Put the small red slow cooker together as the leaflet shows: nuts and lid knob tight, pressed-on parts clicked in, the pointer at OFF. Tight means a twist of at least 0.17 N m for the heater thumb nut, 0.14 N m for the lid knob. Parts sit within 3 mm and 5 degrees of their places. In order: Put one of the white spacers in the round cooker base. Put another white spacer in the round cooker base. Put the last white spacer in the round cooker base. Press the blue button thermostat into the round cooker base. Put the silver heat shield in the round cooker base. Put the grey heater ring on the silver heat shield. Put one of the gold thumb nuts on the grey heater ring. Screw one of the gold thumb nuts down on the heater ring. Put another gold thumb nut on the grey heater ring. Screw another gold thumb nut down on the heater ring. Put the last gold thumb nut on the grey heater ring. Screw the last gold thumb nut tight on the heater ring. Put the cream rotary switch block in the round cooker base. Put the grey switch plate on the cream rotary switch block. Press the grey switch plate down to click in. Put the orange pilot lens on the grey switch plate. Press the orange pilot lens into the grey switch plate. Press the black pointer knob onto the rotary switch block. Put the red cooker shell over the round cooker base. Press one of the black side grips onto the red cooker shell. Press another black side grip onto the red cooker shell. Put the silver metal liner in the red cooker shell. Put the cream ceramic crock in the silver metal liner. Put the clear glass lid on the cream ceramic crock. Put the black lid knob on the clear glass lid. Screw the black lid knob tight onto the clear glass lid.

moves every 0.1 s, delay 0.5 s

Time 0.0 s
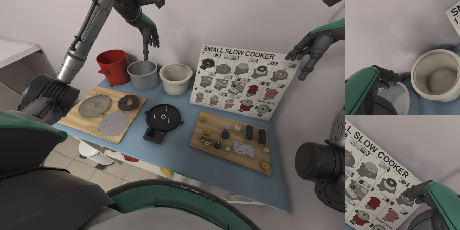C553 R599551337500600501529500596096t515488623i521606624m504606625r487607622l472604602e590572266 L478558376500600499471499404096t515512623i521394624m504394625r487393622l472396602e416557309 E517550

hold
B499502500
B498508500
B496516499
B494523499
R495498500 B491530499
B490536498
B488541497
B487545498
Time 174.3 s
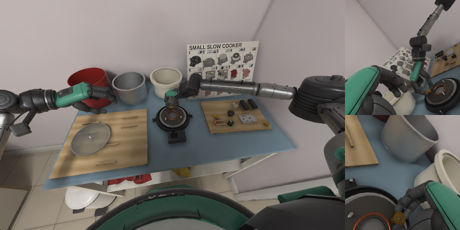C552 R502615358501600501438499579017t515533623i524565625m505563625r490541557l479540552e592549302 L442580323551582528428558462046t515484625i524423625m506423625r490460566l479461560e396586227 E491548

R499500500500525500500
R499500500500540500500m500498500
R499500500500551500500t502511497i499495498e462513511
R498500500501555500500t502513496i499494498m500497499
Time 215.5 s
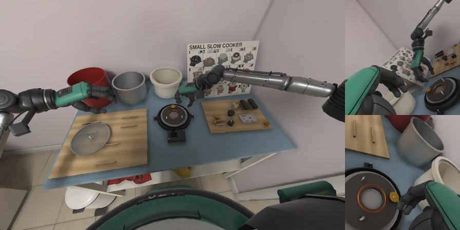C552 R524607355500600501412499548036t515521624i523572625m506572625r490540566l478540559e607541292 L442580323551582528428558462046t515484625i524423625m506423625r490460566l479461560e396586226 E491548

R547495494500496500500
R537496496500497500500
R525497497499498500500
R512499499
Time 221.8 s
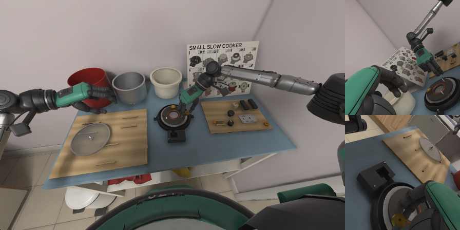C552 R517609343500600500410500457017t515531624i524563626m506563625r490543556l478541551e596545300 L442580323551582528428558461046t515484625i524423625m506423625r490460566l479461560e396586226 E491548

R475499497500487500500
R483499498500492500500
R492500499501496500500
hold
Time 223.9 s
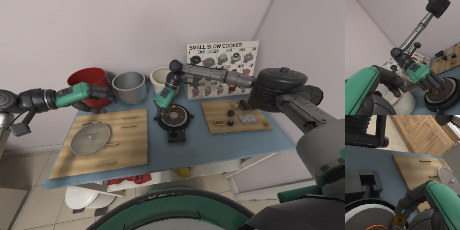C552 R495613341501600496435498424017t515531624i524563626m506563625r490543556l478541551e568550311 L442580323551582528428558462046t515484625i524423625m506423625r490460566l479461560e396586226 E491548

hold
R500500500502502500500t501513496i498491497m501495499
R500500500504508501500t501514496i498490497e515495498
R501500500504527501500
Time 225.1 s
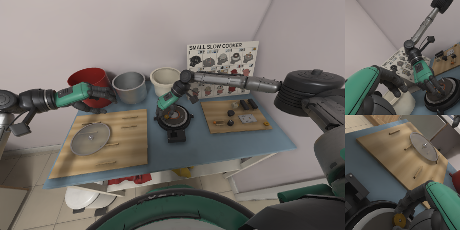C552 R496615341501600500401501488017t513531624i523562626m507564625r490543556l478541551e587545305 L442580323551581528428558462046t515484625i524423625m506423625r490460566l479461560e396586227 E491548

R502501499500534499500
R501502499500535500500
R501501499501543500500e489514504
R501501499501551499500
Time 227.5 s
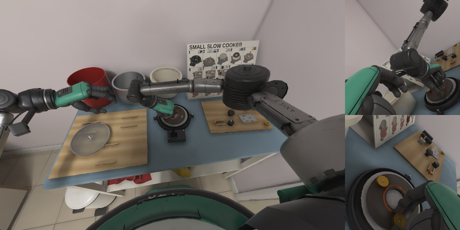C552 R495615341500600501597500523019t516531624i524565626m506564625r490543556l478541551e548548312 L442580323551582528428558462046t515484625i524423625m506423625r490460566l479461560e396586227 E491548

R502500499500445500500i500503500r500499502l500499501e542479498
R502500499500445500500r500498504l500499503
R502500500500445500500t499499500i501500499r500499503l501498504e546483490
R502500500499445500500r500499506l501499505
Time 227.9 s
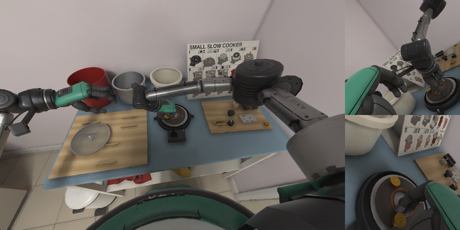C552 R495615341500600501570500572024t516527624i524567626m506567625r490543556l478541551e557543313 L442580323551581528428558462046t515484625i524423625m506423625r490460566l479461560e396586226 E491548

R502500500499445501500l500499503e537482487
R502501501499447501500r500499505l500500502
R501499502500460501500r500500502l500500502
R500498502500474501500r500500502e502484498
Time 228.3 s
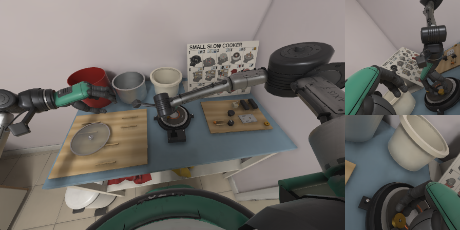C552 R495615341501600501494499600028t516526624i524569626m506568625r490541559l478540554e575535311 L442580323551581528428558462046t515484625i524423625m506423625r490460566l479461560e396586226 E491548

R501500501499481501500l500500502e492478501
R501500500499482501500
R501499501499482500500l501500501
R501500501499482500500e486485502
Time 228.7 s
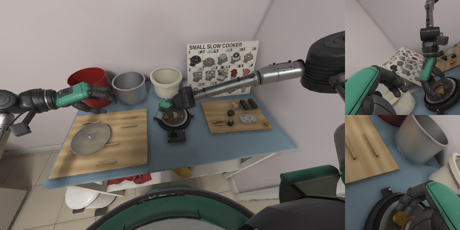C552 R495615341501600501428500570028t515525624i524569625m506568625r490540565l478539557e586528307 L442580323551582528428558461046t515484625i524423625m506423625r490460566l479461560e396586226 E491548

R500499502500482500500
R499500501500482500500
R499499500500481500500e519540498
R500499500500480501500
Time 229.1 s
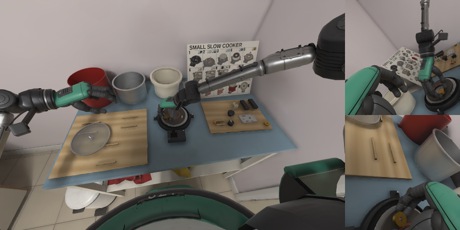C552 R496615341500600500411500546028t515525624i524569625m506569625r490540566l478539559e581518308 L442580323551582528428558462046t515484625i524423625m506423625r490460566l479461560e396586227 E491548

R501500500500480501500e509533497
R500499500500477500500e502532498
R500500501500465500500
R500500501500451500500
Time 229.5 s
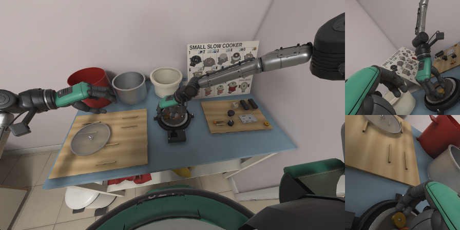C552 R495615341500600500402500521028t515525624i524569625m506569625r490540566l479539559e585526307 L442580323551582528428558461046t515484625i524423625m506423625r490460566l479461560e396586226 E491548

R499500501500445501500
R498500501500449500500
R498499500500469500500
hold
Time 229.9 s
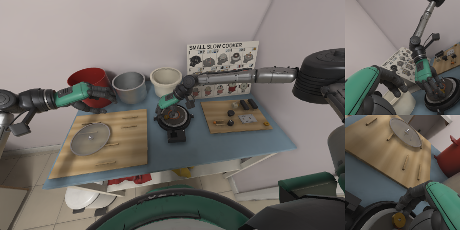C552 R496615342501600500402501482028t515525624i524569625m506569625r490540566l479539559e585540307 L442580323551582528428558462046t515484625i524423625m506423625r490460566l479461560e396586227 E491548

hold
R501500500500500499500
hold
hold
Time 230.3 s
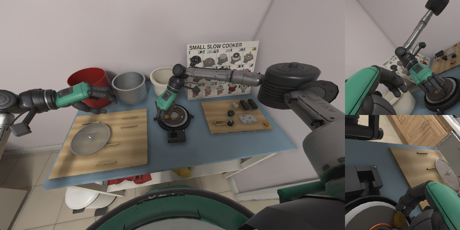C552 R495615341499600500434499425028t515525624i524569625m506569625r490540566l479539559e570546311 L442580323551582528428558461046t515484625i524423625m506423625r490460566l479461560e396586226 E491548

hold
hold
Rt500504500i500496500m500496500
hold
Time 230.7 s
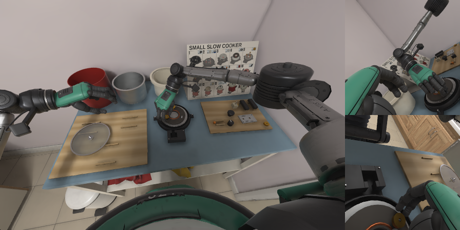C552 R495615342500600500435500424028t515525624i524569625m506569625r490540566l479539559e569546311 L442580323551582528428558462046t515484625i524423625m506423625r490460566l479461560e396586226 E491548

R500500500500501500500i500496500m500496500
Rt500503500i500496500m500496500
R500500500500502500500t500503500i500498500m500496500
R500500500500503500500t500503500i499501500m500501500
R501500500500505500500t500504499i499498499m500499499
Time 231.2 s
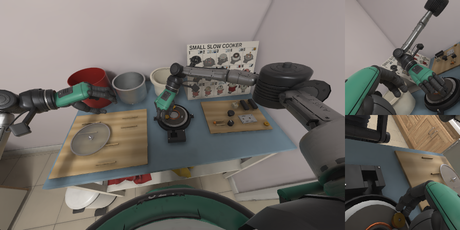C552 R495615342500600500435500424025t515527624i524567625m506566625r490540566l479539559e569546311 L442580323551582528428558462046t515484625i524423625m506423625r490460566l479461560e396586226 E491548

R501500500500510500500t501509497i499494498m500495498r500500497l500500498
R501500500501527500500t502514496i499491498m500492497e526494495
R501500499501544500500r500500497l501500497
R501500499500549500500r500500497
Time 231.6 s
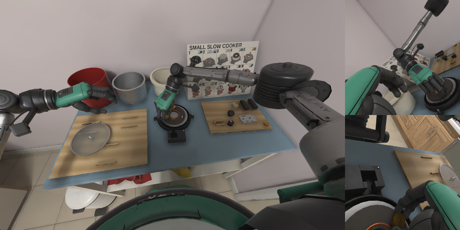C552 R495615342500600500433500426019t515529624i524564625m506563625r490540566l479539559e570546311 L442580323551582528428558462046t515484625i524423625m506423625r490460566l479461560e396586227 E491548

R501501499500548500500l501500498e530477490
R501501499500542500500t502513496r500500497l500500498
R502501499500534501500e508471498
R502501499500529500500r500500497l500500498
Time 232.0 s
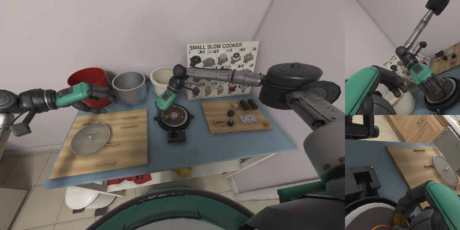C552 R496615342501600501414501448017t515531624i524564625m506563625r490540564l479539557e580544309 L442580323551581528428558461046t515484625i524423625m506423625r490460566l479461560e396586226 E491548

R501501498500527500500e502485499
R501501498500529500500r499501498l500501498e507509496
R500501498500532499500e511527494
R500501499501535499500e507536494
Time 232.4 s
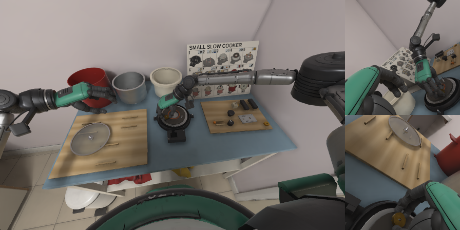C552 R496615342500600500401500512017t515531624i524563625m506563625r491540560l479539555e588534306 L442580323551581528428558462046t515484625i524423625m506423625r490460566l479461560e396586227 E491548

R500501499501541500500m500492497r500501499l500501499
R500500499501549500500
R500500499501553499500e471519511
R500500499501555499500t503512496r500501499l500501499
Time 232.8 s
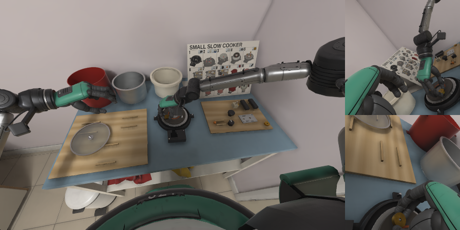C552 R496615341500600499414500552017t514532624i524564625m506564625r490541558l479540552e591535305 L442580323551582528428558462046t515484625i524423625m506423625r490460566l479461560e396586226 E491548

R499500499500556499500e455518512
R499500499500556499500e450513511
R499500500500555499500
R499499499500555499500e451509505
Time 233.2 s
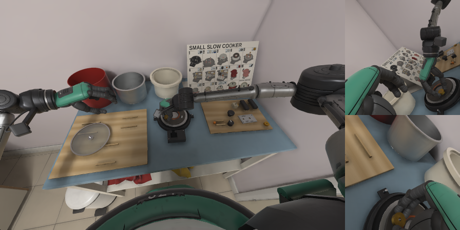C552 R496615341499600500463500593017t514532624i524564625m507564625r490542557l478541551e585546306 L442580323551582528428558461046t515484625i524423625m506423625r490460566l479461560e396586226 E491548

R499499499499555499500e452494505
R498500500499555498500e455486504
R499499499499543498500e466488502
R499499499500521499500
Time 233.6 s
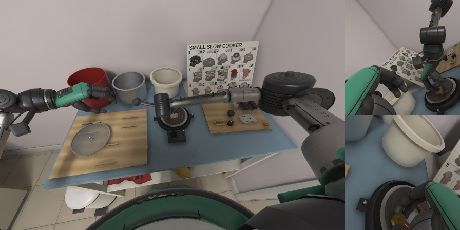C552 R495615341498600501542500591017t515531624i524563625m507563625r490542556l478542551e566553310 L442580323551582528428558462046t515484625i524423625m506423625r490460566l479461560e396586226 E491548

R499499500500506500500
hold
R500499499499500500500
R499499500t501507498i499496499m500497499
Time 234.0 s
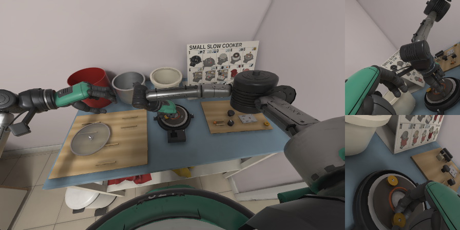C552 R495615341499600501594500533017t515531624i524563625m507563625r490542556l478542551e549549312 L442580323551582528428558461046t515484625i524423625m506423625r490460566l479461560e396586227 E491548

R497498500t499500500i500499500m500500501
R497498500500498500500t500499500i500501500m500501500
R498498500500497500500t500498500i500501500m500501499
R499499500500485500500t500497500i500501499m500501499
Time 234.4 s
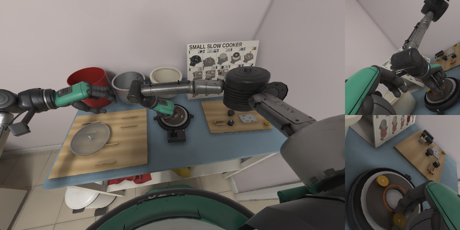C552 R495615341500600501597500523017t515531624i524563625m507563625r490542556l478542551e548549311 L442579323551582528428558462046t515484625i524423625m506423625r490460566l479461560e396586227 E491548

R499500500500464500500t500496500i500502499m500501499e520485504
R500500500500450500500t500498500m500501499
R501499499500445500500
R502500499500445500500e541479500
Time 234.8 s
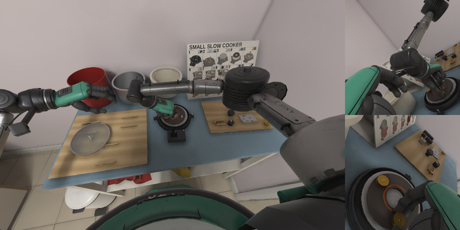C552 R494615341500600501597500524020t515530624i524566626m507566626r490542556l478542551e548549311 L442580323551582528428558462046t515484625i524423625m506423625r490460566l479461560e396586226 E491548

R502500500500445500500
R502500500499445500500t500499500i500501500r500499501l500499501e544480493
R502500500499445500500m500501501r500497503
R502500500499445501500t500498501r500499506l501498505e541484487
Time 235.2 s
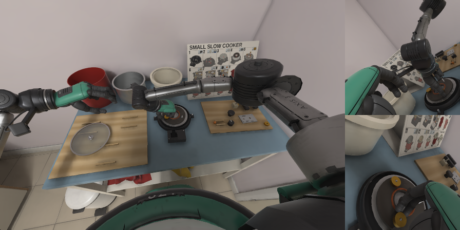C552 R494615341500600501569500572026t515527624i524568625m507568625r490542556l478542551e559543313 L442580323551581528428558462046t515484625i524423625m506423625r490460566l479461560e396586226 E491548

R502500500499444501500r500499505l501499503
R502500501500453501500i499500500l501499506e520481491
R501499502500468501500r500500502
R500499502499478501500r500500502l500499504e496482500
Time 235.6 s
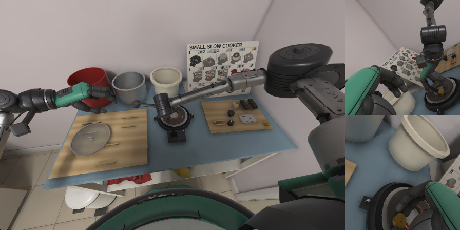C552 R495615341501600500494500600026t515527624i524569625m507568624r490542557l478541551e578534310 L442580323551581528428558461046t515484625i524423625m506423625r490460566l479461560e396586226 E491548

R500500501499481501500r500500502e489478502
R501500501499481500500r500500502
R502499501500481500500r500500502e487481501
R501499502500482500500e500501501
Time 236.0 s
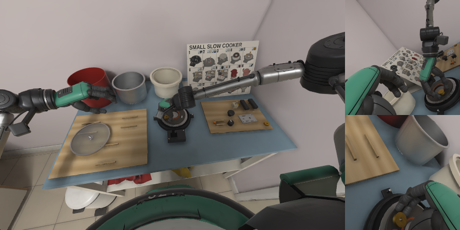C552 R495615340501600501428500569029t515525624i524569625m507569625r490540562l479540557e586527307 L442580323551582528428558462046t515484625i524423625m506423625r490460566l479461560e396586226 E491548

R500500501500481500500
R499499500500480501500e517536498
R500500499500480501500e515540497
R500499500500480500500
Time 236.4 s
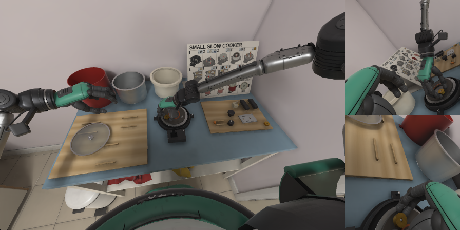C552 R495615341500600500411500545029t515525625i523569625m507569625r490540565l478539559e581517308 L442580323551582528428558461046t515484625i524423625m506423625r490460566l479461560e396586227 E491548

R500499501500476500500e501533499
R499500501500463500500e490538502
R500501501500451500500
R499499501499445501500
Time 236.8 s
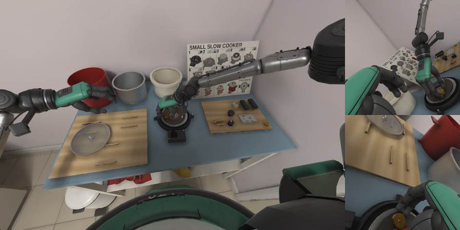C552 R495615341500600500402500518029t515525625i523569625m507569625r490540566l478539560e586530307 L442580323551582528428558462046t515484625i524423625m506423625r490460566l479461560e396586226 E491548

R499499500499450500500
R498499500500470500500
R499499500500489500500
Re496496502
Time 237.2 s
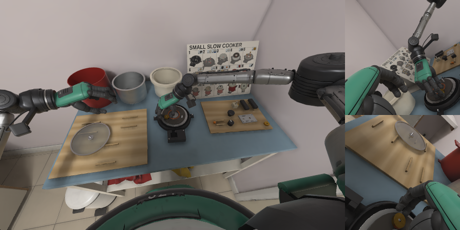C552 R495615341500600501404501472029t515525625i523569625m507569625r490540566l478539560e582543308 L442580323551582528428558461046t515484625i524423625m506423625r490460566l479461560e396586227 E491548

hold
R500500500501500499500
hold
hold
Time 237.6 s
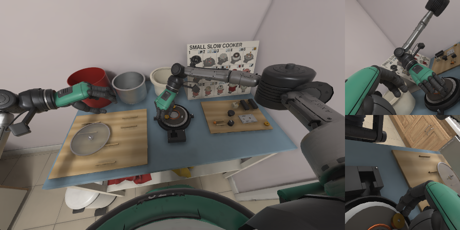C552 R495615341499600500434499425029t515525625i523569625m507569625r490540566l478539560e570547311 L442580323551582528428558461046t515484625i524423625m506423625r490460566l479461560e396586226 E491548

R500500501t500504500i500498500m500497500
R501500501500501500500t500506500i500496500m500495500
Rm500495500
R500500500500501500500t500505500i500496500m500495500
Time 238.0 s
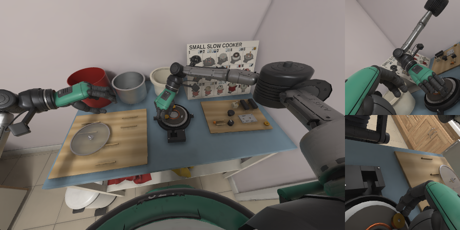C552 R495614341500600500435500424029t515525625i523569625m507569625r490540566l478539560e569546311 L442580323551582528428558461046t515484625i524423625m506423625r490460566l479461560e396586226 E491548

R500500500500501500500t500500499i500496500m500499500
R500500500500502500500t500504499i500499500m500498499
R500500500500505500500t501510497i499498499m499496498r500501498l501501498
R501500500500510500500t502516495i499495498m499493497r500500497
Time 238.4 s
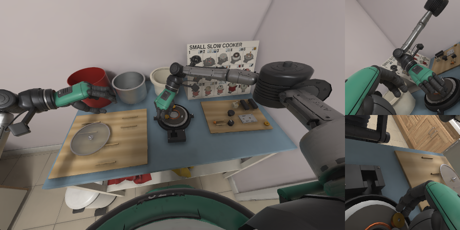C552 R495615342500600500434500425022t515529625i523566625m507565625r490540566l478539560e569546311 L442580323551582528428558462046t515484625i524423625m506423625r490460566l479461560e396586226 E491548

R501501500501527500500t502516495i499494498r500500497l501500497
R501501499501544500500m500493497r500500497l500500497e540491489
R501500498500550500500t501514496i499493498r500500497
R501501499500548500500r500500497l500500498e529477491
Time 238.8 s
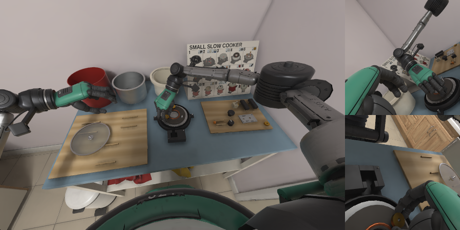C552 R495615342500600500432500426019t515530624i524565625m507564625r490540566l478539559e570546311 L442580323551582528428558462046t515484625i524423625m506423625r490460566l479461560e396586227 E491548

R501501499500541500500r500500497l500501498
R501501499500533500500e508473498
R501501499500529500500r500501497l500501498
R501501498500527500500e502487499
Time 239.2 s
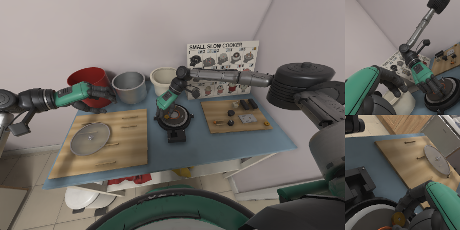C552 R496615342501600501406501465017t515532624i524565625m506563625r490540562l479540556e584543307 L442580323551581528428558462046t515484625i524423625m506423625r490460566l479461560e396586226 E491548

R500501498500529500500e507509496
R500501498500533500500t503514496r499501499l500501498e509529494
R500501499501536500500e506536494
R500501499501541499500
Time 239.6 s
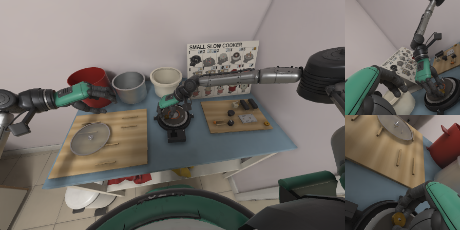C552 R496615341500600500402500522017t514532624i524564625m506563625r490540559l479541553e588531306 L442580323551582528428558461046t515484625i524423625m506423625r490460566l479461560e396586226 E491548

R500500499500548499500t504514496r500502499
R499500500500553500500
R499500500501556500500e461520512
R499500500501556499500e453516513
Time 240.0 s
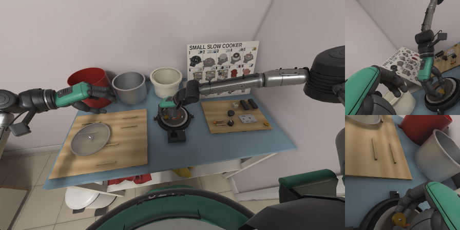C552 R496615341500600500422500562017t513532624i524564625m506564625r490541557l478541551e591540304 L442580323551582528428558462046t515484625i524423625m506423625r490460566l479461560e396586226 E491548

R499500500500556499500e450513511
R499500500499556499500
R499500500499555498500e450508505
R499500500499555498500e451493506
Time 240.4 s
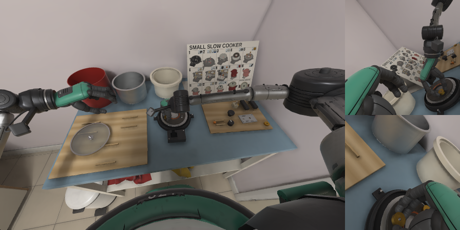C552 R496615341499600500482500598017t514532624i524565625m506564625r490543556l478542550e582549307 L442580323551582528428558461046t515484625i524423625m506423625r490460566l479461560e396586226 E491548

R499500500499555499500e455487504
R499499500499543499500e468489502
R500499500499522499500
hold
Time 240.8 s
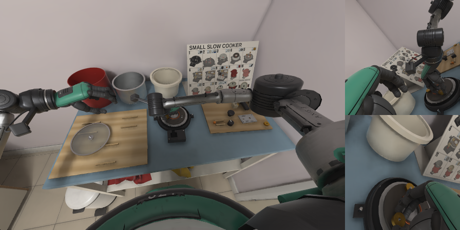C552 R495616341498600501560501580017t515532624i524564625m506563625r490543556l478542550e562554310 L442580323551582528428558462046t515484625i524423625m506423625r490460566l479461560e396586227 E491548

hold
hold
R499499501t501507498i499497499m500497499
R498498501500499500500t499500500i500499500m500500501
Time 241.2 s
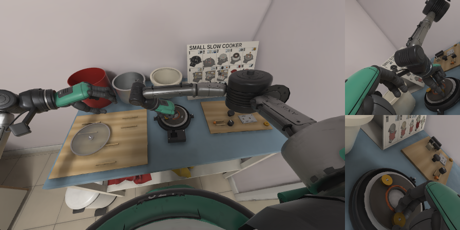C552 R495615341499600502597500525017t515532624i524564625m506563625r490543556l478542550e549550311 L442580323551582528428558461046t515484625i524423625m506423625r490460566l479461560e396586227 E491548

R498498501500498500500t500499500i500501500m500501500
R499499501500494500500t500498500i500501500m500501499
R499499500500475500500t501498500i500502500m500501499e513489503
R500500500500455500500t501497500i500503500m500502499
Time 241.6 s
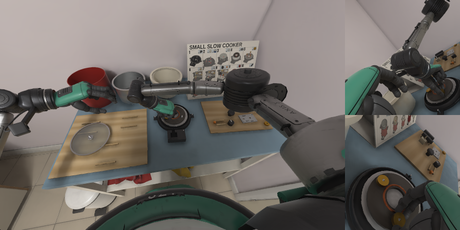C552 R495615341500600501597500523017t515532624i524564625m506563625r490543556l478542550e548550311 L442580323551582528428558462046t515484625i524423625m506423625r490460566l479461560e396586227 E491548

R502500500500446500500t500497500
R502500499500445500500i500500499e539478502
R502500499500445500500t500498500i500498500r500499502l500499501
R502500499500445500500t500498500i500499500r500498504l500499503e545481494
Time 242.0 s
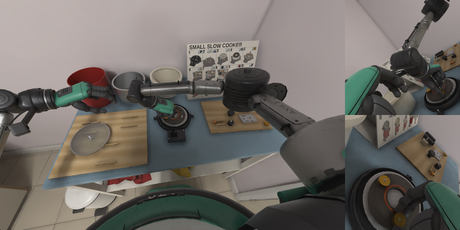C552 R495615341500600501595500532021t514530624i524566625m506566625r490543556l478542550e550548312 L442580323551582528428558462046t515484625i524423625m506423625r490460566l479461560e396586226 E491548

R502500499500445500500i500500501m500501501r500497505l501498506
R502500500499445500500i500501500r500499506l500499504e542483488
R502500500499445500500i500501500l500500502
R501500500499447501500i500501500r500501503l500500502e524481490
